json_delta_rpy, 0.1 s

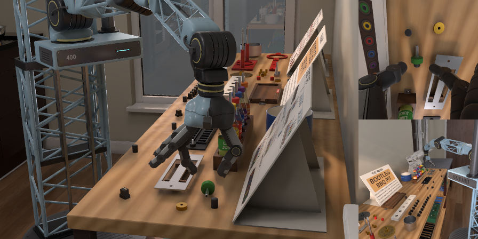R 990 -56 71, -3 -5 -100, -68 -73 6, 46, tips 0 -36 176, 30 122 159, 0 34 178, -30 125 157. Base. Camera 1930 -724 546, -81 51 -30, 54 84 -3

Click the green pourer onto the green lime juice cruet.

{"arm": {"position": {"x": -0.4, "y": -0.1, "z": -0.4}}}
